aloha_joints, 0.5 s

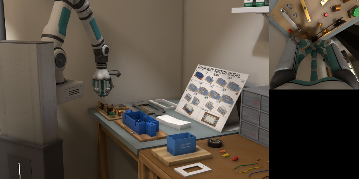R joints -1 17 129 0 33 -144, 460 8 93, 0 0 -100, -82 58 0, 17, tips 0 -23 144, 13 -4 142, 8 11 142, -8 11 142, -13 -4 142. Torso joints 777. Base. Camera -1103 -1153 521, 84 51 -20, 52 -86 -1
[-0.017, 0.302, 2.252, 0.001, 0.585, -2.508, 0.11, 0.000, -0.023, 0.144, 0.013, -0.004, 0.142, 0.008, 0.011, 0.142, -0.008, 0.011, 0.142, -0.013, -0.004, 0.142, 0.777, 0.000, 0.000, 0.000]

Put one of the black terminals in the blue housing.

[-0.019, 0.404, 2.244, 0.001, 0.492, -2.506, 0.02, 0.000, -0.017, 0.143, 0.012, -0.004, 0.141, 0.007, 0.011, 0.141, -0.007, 0.011, 0.141, -0.012, -0.004, 0.141, 0.777, 0.000, 0.000, 0.000]
